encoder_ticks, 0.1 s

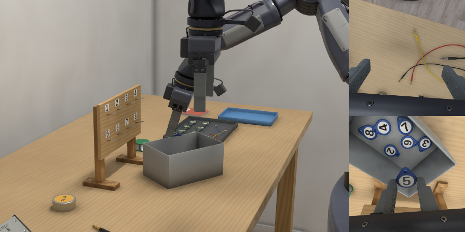R joints 17 32 20 90 -41 48 18, 565 -268 131, 28 0 -96, -4 100 -1, 30. L joints -34 24 -5 79 -15 87 32, 440 70 307, 0 0 -100, 0 100 0, 110. Torso joints 520. Camera 305 1139 578, 17 -95 -28, -98 -18 1
2241,2412,2277,3074,1581,2599,2256,30,1658,2320,1992,2952,1873,3038,2410,110,520

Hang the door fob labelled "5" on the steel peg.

2220,2410,2284,3098,1528,2568,2197,0,1658,2320,1992,2952,1873,3038,2410,110,520
